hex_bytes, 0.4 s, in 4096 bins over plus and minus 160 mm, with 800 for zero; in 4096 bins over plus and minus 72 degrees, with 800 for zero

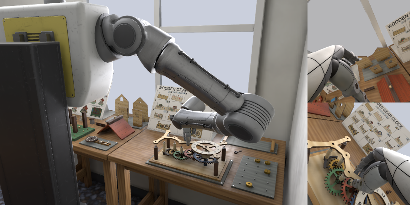R 151 502 1018, 3 100 1, 7 -2 100, 9, tips 17 38 134, 25 64 135, 7 64 135, -11 47 60. L -285 237 1386, 0 100 0, -33 0 -94, 104, tips 9 10 133, 25 -112 135, 6 -113 135, -11 -113 131. Base. Camera 607, -1 29 96, 100 2 0

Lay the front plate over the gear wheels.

7FF7FB827800800800FFF8007F4801800800800800800800800800800800800800800800800000800800800800800800800800800800800800800800800
